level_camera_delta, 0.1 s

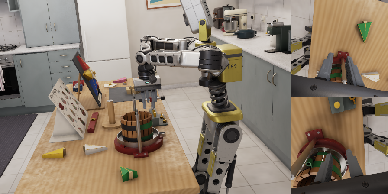R -13 588 1854, 3 99 -10, 99 -2 11, 30. L -25 484 1457, 0 100 0, -100 0 -8, 27. Base. Camera 776, -2 29 96, 100 8 0

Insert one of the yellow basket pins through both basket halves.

R506500556496485500500 L500500500500500500500 B500500500
